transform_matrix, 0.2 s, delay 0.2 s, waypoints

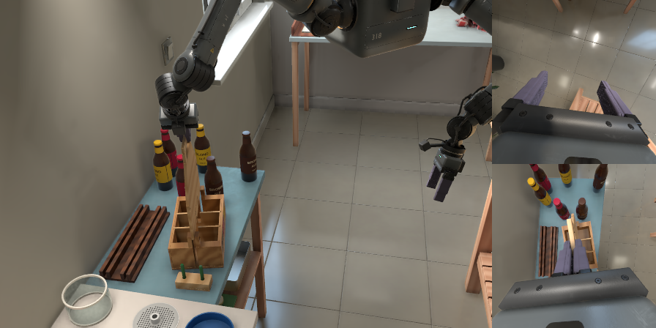R 91 -710 384, -43 20 -88, 43 90 0, 8. L 378 -32 122, 6 -35 -94, -81 53 -25, 94. Camera 1255 -1038 1074, -76 33 -56, 43 90 -6
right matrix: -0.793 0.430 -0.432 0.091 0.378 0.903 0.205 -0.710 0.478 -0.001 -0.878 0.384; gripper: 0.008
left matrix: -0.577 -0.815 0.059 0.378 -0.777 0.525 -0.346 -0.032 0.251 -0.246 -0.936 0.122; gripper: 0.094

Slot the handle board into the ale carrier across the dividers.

right matrix: -0.796 0.425 -0.431 0.092 0.374 0.905 0.202 -0.710 0.476 -0.001 -0.880 0.374; gripper: 0.000
left matrix: -0.577 -0.815 0.059 0.378 -0.777 0.525 -0.347 -0.033 0.251 -0.246 -0.936 0.122
